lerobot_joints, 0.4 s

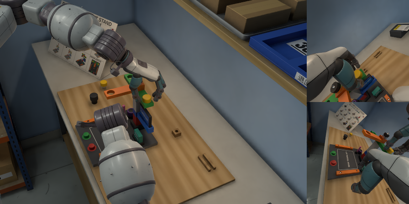R joints 76 28 -60 126 50 -83 27, 542 97 147, 0 -1 -100, 58 82 0, 38, tips 21 18 153, 21 98 154, 9 54 93. L joints 126 56 -101 120 65 -62 57, 693 162 260, 3 -1 -100, -97 26 -3, 45, tips 21 -25 153, 30 -90 155, 5 -91 154. Torso joints 482. Base. Camera 268 -699 1057, 35 67 -65, 90 -44 3
{"right_j1.pos": 76.0, "right_j2.pos": 27.7, "right_j3.pos": -60.3, "right_j4.pos": 125.9, "right_j5.pos": 50.3, "right_j6.pos": -83.4, "right_j7.pos": 26.6, "right_grip.pos": 32, "right_thumb_x.pos": 21.1, "right_thumb_y.pos": 17.9, "right_thumb_z.pos": 153.3, "right_index_x.pos": 21.2, "right_index_y.pos": 98.4, "right_index_z.pos": 154.5, "right_middle_x.pos": 8.9, "right_middle_y.pos": 54.5, "right_middle_z.pos": 92.6, "left_j1.pos": 126.5, "left_j2.pos": 56.4, "left_j3.pos": -101.2, "left_j4.pos": 120.2, "left_j5.pos": 64.9, "left_j6.pos": -62.2, "left_j7.pos": 57.0, "left_grip.pos": 38, "left_thumb_x.pos": 21.5, "left_thumb_y.pos": -25.0, "left_thumb_z.pos": 153.3, "left_index_x.pos": 30.3, "left_index_y.pos": -90.3, "left_index_z.pos": 154.6, "left_middle_x.pos": 5.3, "left_middle_y.pos": -90.6, "left_middle_z.pos": 154.3, "t1.pos": 481.8, "forward.pos": 0.0, "left.pos": 0.0, "turn_left.pos": 0.0}

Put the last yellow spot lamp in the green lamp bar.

{"right_j1.pos": 76.1, "right_j2.pos": 27.6, "right_j3.pos": -60.4, "right_j4.pos": 125.9, "right_j5.pos": 50.2, "right_j6.pos": -83.5, "right_j7.pos": 26.7, "right_grip.pos": 32, "right_thumb_x.pos": 21.2, "right_thumb_y.pos": 18.3, "right_thumb_z.pos": 153.2, "right_index_x.pos": 21.3, "right_index_y.pos": 97.7, "right_index_z.pos": 154.5, "right_middle_x.pos": 8.9, "right_middle_y.pos": 54.5, "right_middle_z.pos": 92.7, "left_j1.pos": 129.5, "left_j2.pos": 58.8, "left_j3.pos": -100.8, "left_j4.pos": 118.7, "left_j5.pos": 70.8, "left_j6.pos": -61.3, "left_j7.pos": 49.5, "left_grip.pos": 41, "left_thumb_x.pos": 21.5, "left_thumb_y.pos": -23.0, "left_thumb_z.pos": 153.3, "left_index_x.pos": 30.3, "left_index_y.pos": -92.3, "left_index_z.pos": 154.6, "left_middle_x.pos": 5.3, "left_middle_y.pos": -92.6, "left_middle_z.pos": 154.3, "t1.pos": 481.6, "forward.pos": 0.2, "left.pos": 0.1, "turn_left.pos": 0.0}
